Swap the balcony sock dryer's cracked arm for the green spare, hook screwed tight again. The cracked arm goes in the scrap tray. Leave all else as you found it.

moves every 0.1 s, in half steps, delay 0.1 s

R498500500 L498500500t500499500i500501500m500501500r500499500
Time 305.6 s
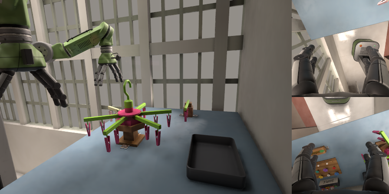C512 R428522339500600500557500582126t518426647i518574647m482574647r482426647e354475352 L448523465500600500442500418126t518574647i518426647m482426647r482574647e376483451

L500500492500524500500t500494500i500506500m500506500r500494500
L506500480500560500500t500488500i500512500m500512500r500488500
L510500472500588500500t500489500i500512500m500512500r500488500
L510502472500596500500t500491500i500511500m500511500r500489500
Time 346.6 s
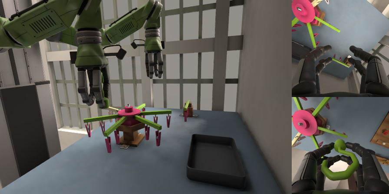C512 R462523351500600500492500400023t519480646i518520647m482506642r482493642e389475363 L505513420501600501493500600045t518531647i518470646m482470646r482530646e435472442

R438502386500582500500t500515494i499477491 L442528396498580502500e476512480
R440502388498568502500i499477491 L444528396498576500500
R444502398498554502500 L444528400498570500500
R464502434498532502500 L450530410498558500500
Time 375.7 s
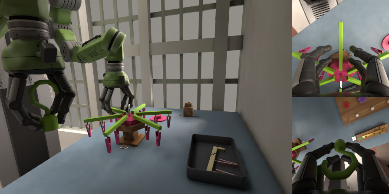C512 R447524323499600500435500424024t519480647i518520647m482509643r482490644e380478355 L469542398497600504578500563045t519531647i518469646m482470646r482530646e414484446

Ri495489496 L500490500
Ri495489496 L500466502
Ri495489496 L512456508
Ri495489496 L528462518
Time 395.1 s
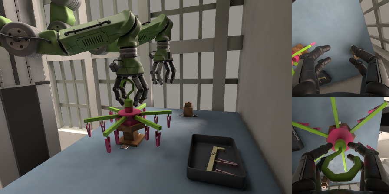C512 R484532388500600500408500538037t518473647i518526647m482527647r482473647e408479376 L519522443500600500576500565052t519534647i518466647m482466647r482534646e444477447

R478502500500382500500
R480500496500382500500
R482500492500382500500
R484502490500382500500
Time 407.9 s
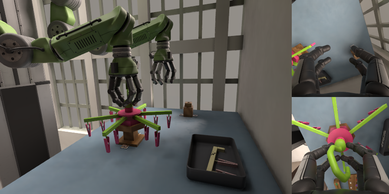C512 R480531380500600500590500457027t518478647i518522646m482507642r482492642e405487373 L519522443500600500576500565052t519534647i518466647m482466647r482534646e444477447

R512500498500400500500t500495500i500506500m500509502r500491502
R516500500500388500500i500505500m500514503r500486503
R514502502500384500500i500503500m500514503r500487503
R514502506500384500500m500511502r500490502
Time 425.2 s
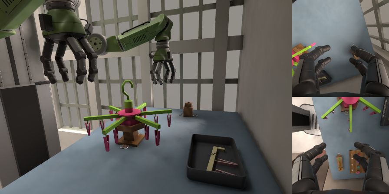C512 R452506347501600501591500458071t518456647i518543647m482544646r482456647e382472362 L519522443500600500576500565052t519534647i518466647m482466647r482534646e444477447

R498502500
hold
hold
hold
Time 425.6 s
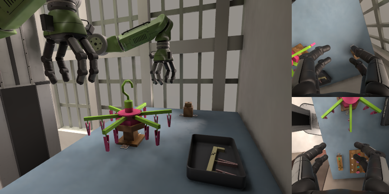C512 R453506347500600500591500458071t518456647i518543647m482544646r482456647e382472362 L519522443500600500576500565052t519534647i518466647m482466647r482534646e444477447

hold
hold
hold
hold
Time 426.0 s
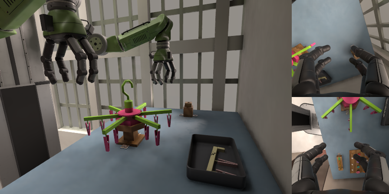C512 R452506347500600500591500458071t518456647i518543647m482544646r482456647e382472362 L519522443500600500576500565052t519534647i518466647m482466647r482534646e444477447

hold
hold
hold
hold
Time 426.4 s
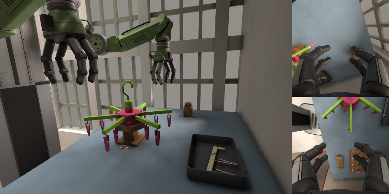C512 R452506347500600500591500458071t518456647i518543647m482544646r482456647e382472362 L519522443500600500576500565052t519534647i518466647m482466647r482534646e444477447

done
